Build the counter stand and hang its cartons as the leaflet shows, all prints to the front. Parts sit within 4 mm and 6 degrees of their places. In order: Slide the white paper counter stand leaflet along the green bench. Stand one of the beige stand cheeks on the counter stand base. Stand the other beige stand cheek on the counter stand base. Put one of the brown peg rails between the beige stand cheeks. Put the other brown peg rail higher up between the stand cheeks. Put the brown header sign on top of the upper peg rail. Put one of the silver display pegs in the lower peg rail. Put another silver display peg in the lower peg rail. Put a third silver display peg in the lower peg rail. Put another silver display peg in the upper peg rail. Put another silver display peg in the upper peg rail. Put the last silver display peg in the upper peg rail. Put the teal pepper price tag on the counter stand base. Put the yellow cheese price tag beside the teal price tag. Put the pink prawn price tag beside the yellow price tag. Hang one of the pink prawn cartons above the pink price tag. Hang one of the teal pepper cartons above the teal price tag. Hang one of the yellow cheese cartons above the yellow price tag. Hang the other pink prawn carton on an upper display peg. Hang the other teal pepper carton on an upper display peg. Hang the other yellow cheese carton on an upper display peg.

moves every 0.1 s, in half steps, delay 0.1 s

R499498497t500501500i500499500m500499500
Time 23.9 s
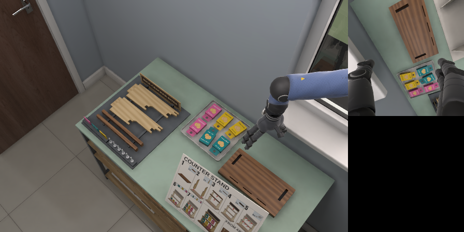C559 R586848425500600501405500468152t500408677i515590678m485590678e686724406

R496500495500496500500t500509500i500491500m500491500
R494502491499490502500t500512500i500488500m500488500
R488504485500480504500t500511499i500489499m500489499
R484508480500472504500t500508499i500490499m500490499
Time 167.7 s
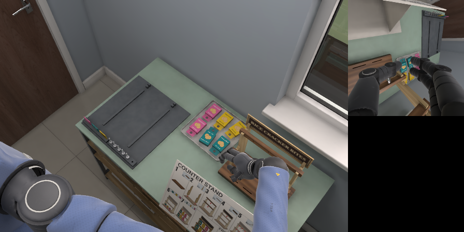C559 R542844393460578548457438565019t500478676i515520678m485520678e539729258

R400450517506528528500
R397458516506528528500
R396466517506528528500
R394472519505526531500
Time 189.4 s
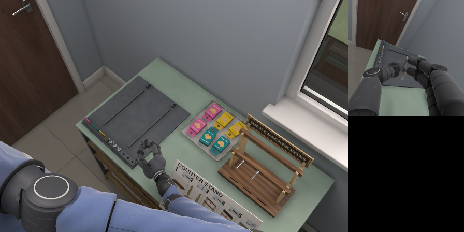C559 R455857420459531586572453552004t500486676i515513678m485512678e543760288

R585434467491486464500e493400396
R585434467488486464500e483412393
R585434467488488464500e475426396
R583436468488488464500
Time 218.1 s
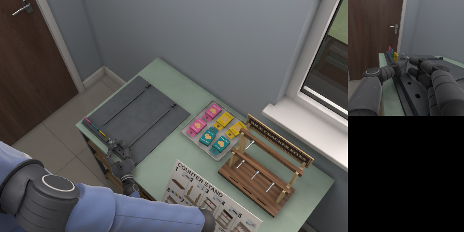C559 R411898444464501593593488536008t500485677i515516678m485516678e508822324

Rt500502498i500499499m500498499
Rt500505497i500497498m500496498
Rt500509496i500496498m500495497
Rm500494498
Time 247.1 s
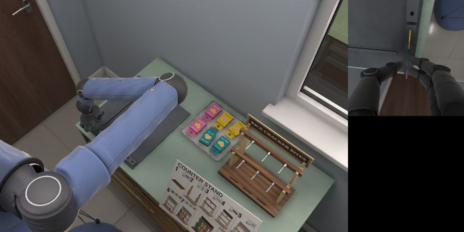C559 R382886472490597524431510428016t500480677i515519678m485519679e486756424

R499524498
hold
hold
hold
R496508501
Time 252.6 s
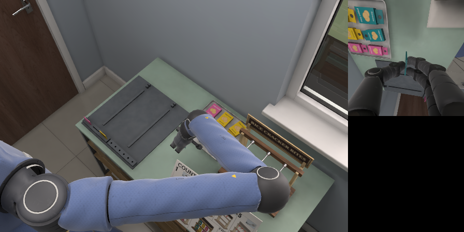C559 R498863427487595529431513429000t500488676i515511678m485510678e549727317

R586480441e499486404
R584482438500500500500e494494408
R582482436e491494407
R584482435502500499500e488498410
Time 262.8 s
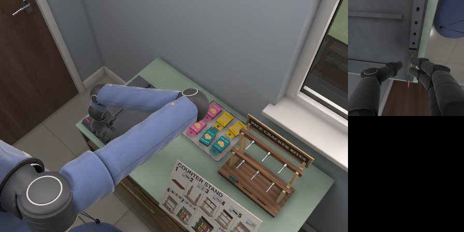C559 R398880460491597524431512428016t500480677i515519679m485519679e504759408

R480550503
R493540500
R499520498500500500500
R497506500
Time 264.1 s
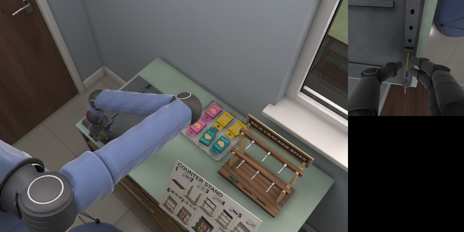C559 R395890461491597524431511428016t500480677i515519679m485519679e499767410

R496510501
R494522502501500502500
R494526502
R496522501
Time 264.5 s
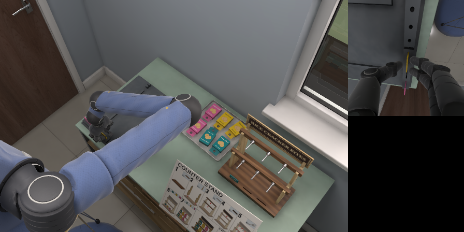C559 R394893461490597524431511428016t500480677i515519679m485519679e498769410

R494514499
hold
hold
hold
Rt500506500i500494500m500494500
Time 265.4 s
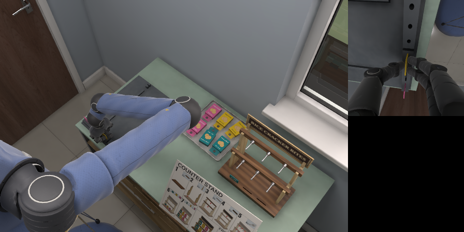C559 R394896461490596524431511428003t500487677i515512678m485513678e498771409

Rt500499500i500499500m500498500
Rt500502499i500498499m500499499
Rt500504498i500497498m500498498
Rt500506498i500496498
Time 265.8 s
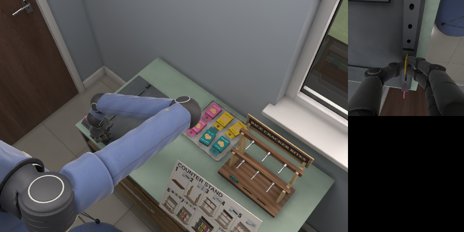C559 R394896461490596524431511428001t500487677i515511679m485511678e498771409

Rm500497499
hold
Ri500495498
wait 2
R500484500
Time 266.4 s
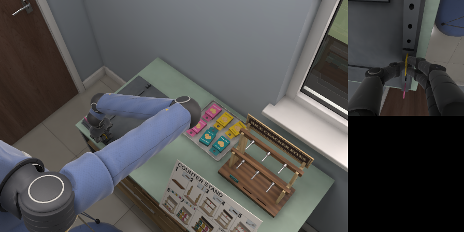C559 R394896461490596524431511428000t500488677i515511678m485511678e498771409

R500466500
R497448500
R502438499e513456508
R528438491
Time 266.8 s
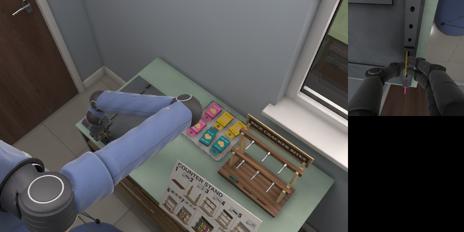C559 R394890461490596525431511428000t500489677i515511678m485511678e499768409

R559446482
R585464470
R597476466501500502500
R601484462e587474406
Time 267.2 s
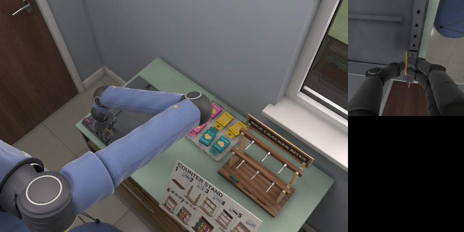C559 R405879458490596525431511428000t500489677i515510678m485511678e510759403

R600484463e581466408
R598482465500500500500e576466404
R598482465e571472398
R600482463501500502500e565476390
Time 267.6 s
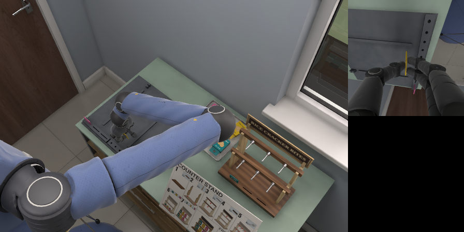C559 R427876450489596526431511428000t500489677i515510678m485511678e526752383

R600482463e561472388
R600482463e555470390
R600482463e548474390
R600484463500500500500e542474389
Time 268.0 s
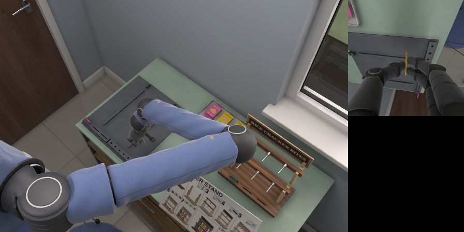C559 R448872442488596526431511428000t500489677i515510678m485511678e538746361

R600482463501500502500e537470388
R600482463e531472390
R599482462e525478392
R599480462502500499500e520476393
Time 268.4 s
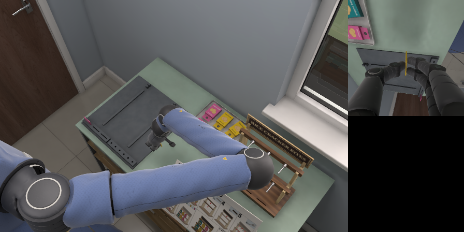C559 R470869434487595527431511428000t500489677i515510678m485511678e546740338

R597482460e515476399
R598484457e512478399
R597482456501500502500e507480398
R594480453e503478400
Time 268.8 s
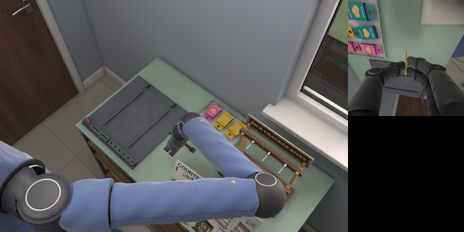C559 R491866425488595528431512428000t500489677i515510678m485511678e549735317

R592480449502500499500e498484407
R591482448502500499500e495488409
R591482445e492488412
R590482441501500502500e490484416
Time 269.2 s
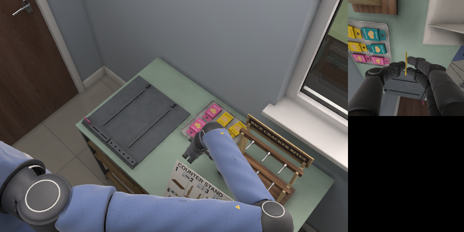C559 R511863414487595529431512428000t500489677i515510678m485511678e548732297

R586482438
R585482437
R584480435502500499500
R584482432
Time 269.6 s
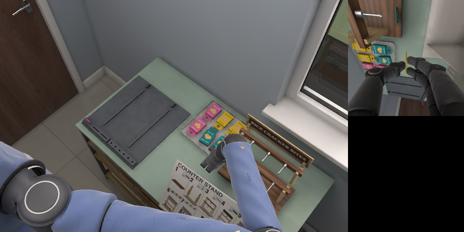C559 R530859401486594530431512428000t500489677i515510678m485511678e546729279

R584480435500500500500
R584480435500500500500
R584482435500500500500
R584486435e485492459
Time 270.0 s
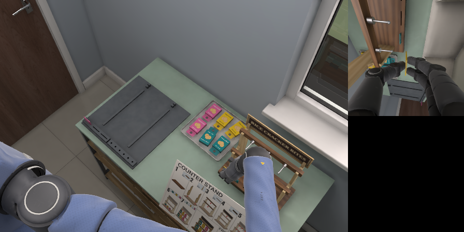C559 R549856387486594530431513428000t500489677i515510678m485511678e541728264

R581496438500500500500
R566530448502500499500
R546570461i500497499
R525594479500500500500
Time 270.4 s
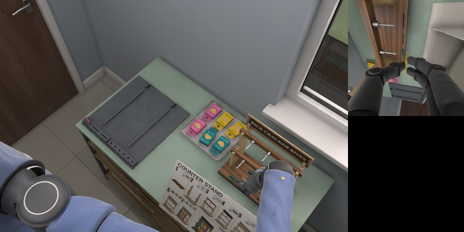C559 R565857374485594531431513428000t500489677i515510678m485511678e539727257

R506602495
R498596507e519524556
R499582516e517520560
R500558527
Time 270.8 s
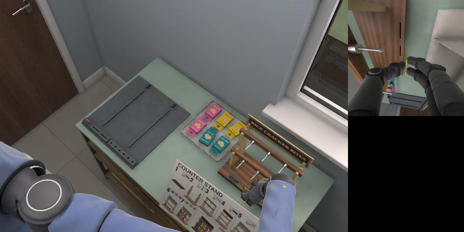C559 R569878372484594531431512428000t500489677i515511678m485511678e542732266

R501538532
R502526533
R501516529
R499508518
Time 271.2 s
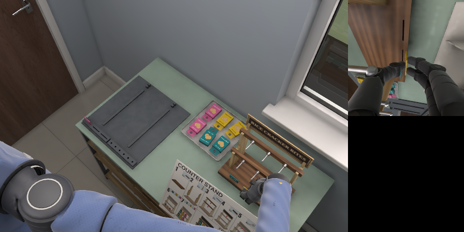C559 R570888378485594531431512428000t500489677i515511678m485511678e545735276

hold
hold
hold
hold
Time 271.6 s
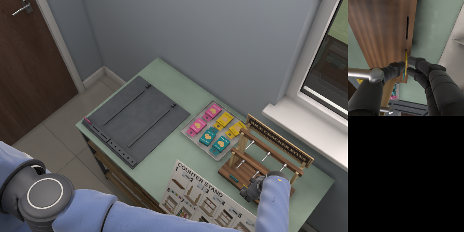C559 R571890380485594531431513428000t500489677i515511678m485511678e545736279

hold
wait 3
R499500498499498498500
R499502498
R497504500
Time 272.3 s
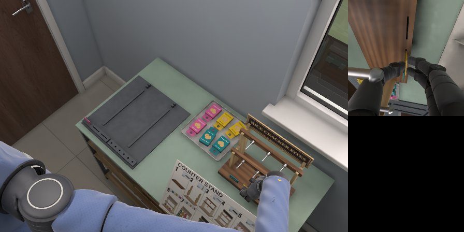C559 R571890380485594531432513428000t500489677i515511678m485511678e545736279

R497504500
R497504500
R500502497
R502502496499502498500
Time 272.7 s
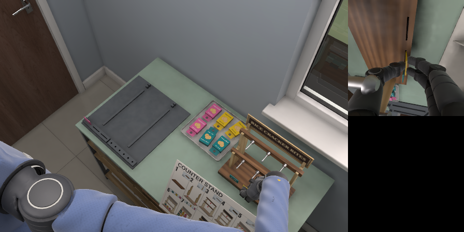C559 R571891380485594531432513428000t500489676i515511678m485511678e545737280

R500502500496502495500
R496502505493502490500
R496504508493502490500
R496504508495500494500
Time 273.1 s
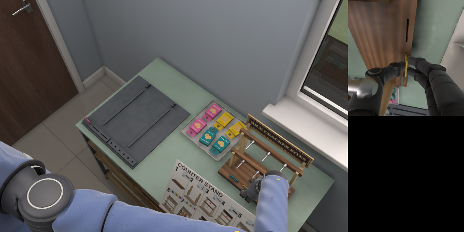C559 R571893380489595528432513428000t500489676i515511678m485511678e545737281

R495500504498500497500
R496498501
hold
hold
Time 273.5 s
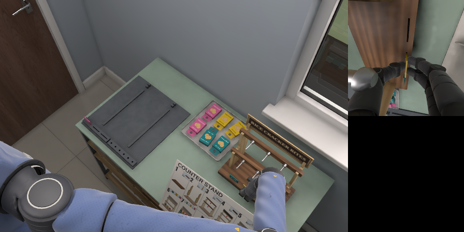C559 R571893381491596526432513428000t500489676i515511679m485511678e546737283

R498506501499500498500
R498514504499498496500
R499516506501498494500
R501512504504500495500
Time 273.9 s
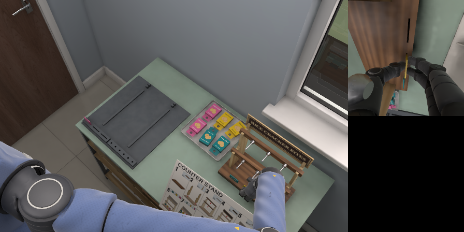C559 R571895381492596526432514428000t500489676i515511679m485511678e546738284

R498506501
hold
hold
hold
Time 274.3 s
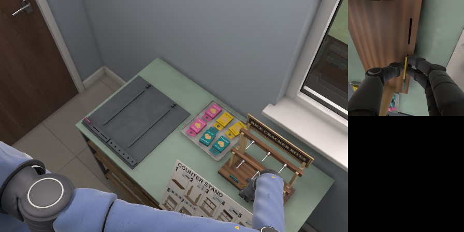C559 R572897382494596527432516428000t500489677i515511678m485511678e546739284

Rt500502499i500498499m500498499
Rt500499500i500499500m500499500
Rt500499500i500502500m500502500
Rt500498500i500503500m500503500
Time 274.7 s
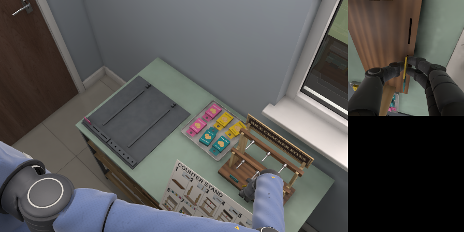C559 R572897382494596527432516428001t500488677i515511678m485511678e546739284

Rt500497500i500505500m500505500
Rt500494499i500507500m500505500
Rt500495500i500507501m500504500
Rt500497500i500507501
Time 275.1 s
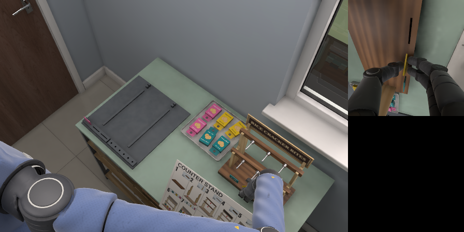C559 R572897382494596527433516428008t500484677i515514677m485515678e546739284

Ri500506501
hold
Ri500505502
hold
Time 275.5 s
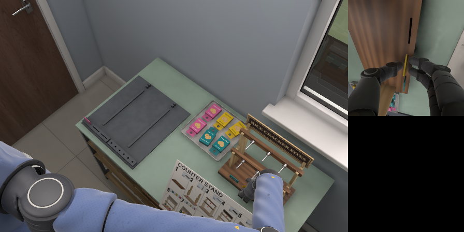C559 R572897382495596527433516428014t500481677i515518677m485517678e546739284

hold
R500496497502500499500
R504492495
R506490491503502500500
R505490494i500502501
R504492495i500498500
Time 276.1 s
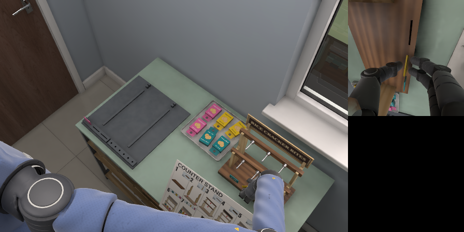C559 R573896381495596528432517428016t500481677i515521679m485517678e546739283

Ri500496499
hold
hold
Rt500505500i500494500m500495500
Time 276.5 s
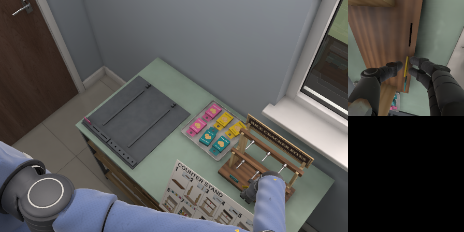C559 R573896381495596529432517429014t500481677i515518678m485517678e545739282

hold
Rt500505500i500494500m500495500
Rt500505500i500494500m500495500
Rt500505500i500494500m500495500
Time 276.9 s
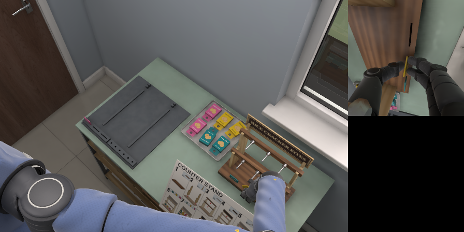C559 R573896381495596529432517429004t500486677i515512679m485512678e545739282

Rt500501500i500499499m500495500
R497496500t500503498i500496498m500498499
Rt500504497i500495497
hold
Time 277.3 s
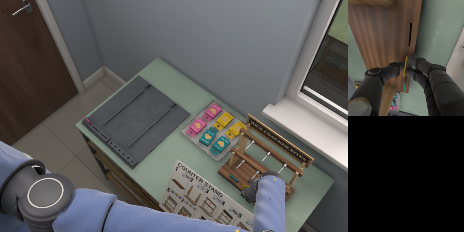C559 R573896381495596528432517429001t500487677i515511679m485510679e545739282

hold
Rt500504499i500496499m500498499
hold
hold
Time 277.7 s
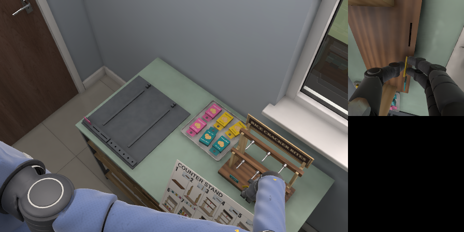C559 R573896381495596528432517429001t500488676i515511678m485510678e545739282

R497488500
R496478498e500494497
R495472496e500490493
R492472496e498488491
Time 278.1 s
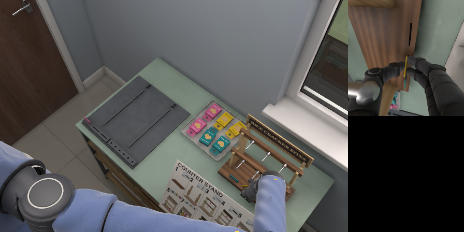C559 R573893380495596529432517429000t500488677i515511679m485511678e545738281

R487474490
R480478480
R470484470
R460488463
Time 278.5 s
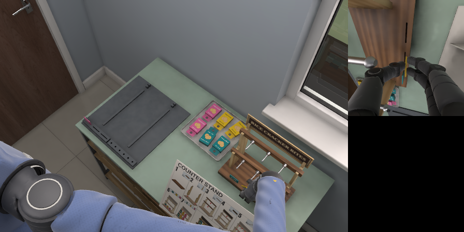C559 R570889377495596528432518429000t500488676i515510679m485511678e544735276

R457492459498502497500
R462494466495502494500
R473496483486504488500
R482500499479506481500
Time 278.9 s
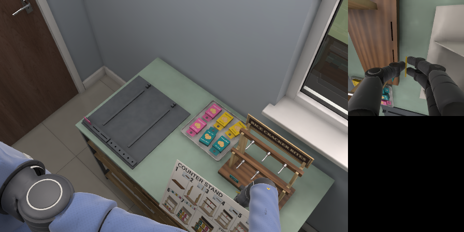C559 R563888370499597526432518429000t500488676i515510679m485511678e542734268

R487500510473506477500
R489500508471506474500e521502582
R486500508470506473500
R488500507470508473500
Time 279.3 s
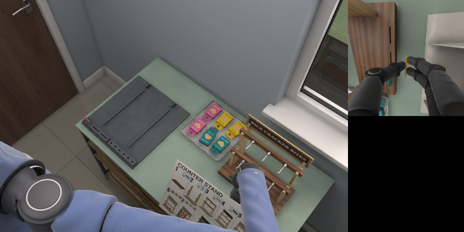C559 R561889371515599508431516429000t500488676i515510679m485511678e545734278

R486500505471508474500t500503499m500496499
R489500508474506475500
R497502512476506478500
R506500518481504484500
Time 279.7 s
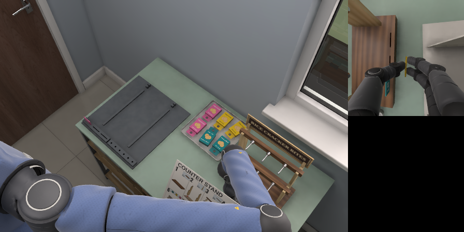C559 R559889372532594489431515430000t500488676i515510679m485510678e548736298

R515498524488502491500
R523498528
R524498529
R524498529499500498500
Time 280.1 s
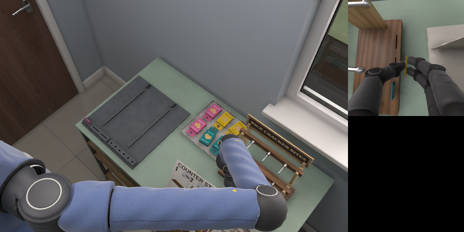C559 R564890377536592482430514430000t500488677i515510679m485510678e549739311

R523498528e498504531
R519496523e499500526
R511496514
hold
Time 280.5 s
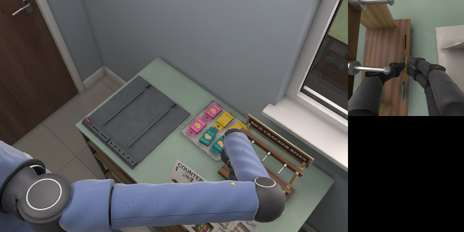C559 R569890382536591482430514430000t500488677i515510679m485510678e548739317

hold
hold
R497496500
hold
R497500500499498498500
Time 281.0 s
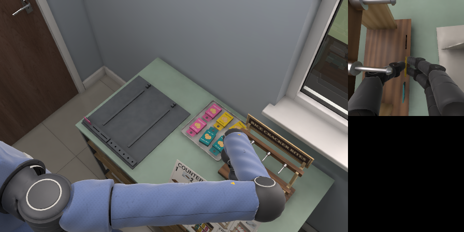C559 R569890382537591482430514430000t500488677i515510679m485510678e548739318

R497504500498496497500
R497506500
R497504500
R497502500
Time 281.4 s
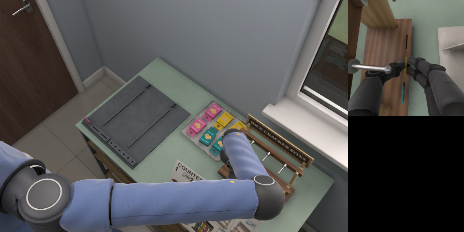C559 R569891382538591481432514428000t500488677i515510679m485510678e548740319

R497502500
R496500501
R494500502
R497500502504498502500
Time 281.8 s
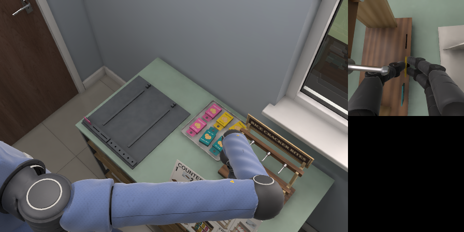C559 R569892382538591481432514428000t500488677i515510679m485510678e548740320

R500500500508498507500
R502500496
R502500496504500505500
hold
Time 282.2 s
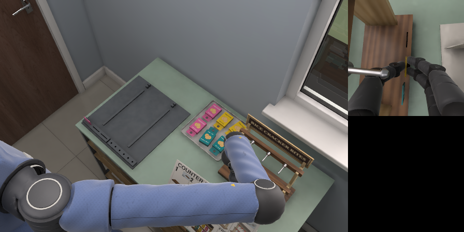C559 R569893383536592485432514428000t500488677i515510679m485510678e548740316

hold
hold
hold
R500502500502498499500
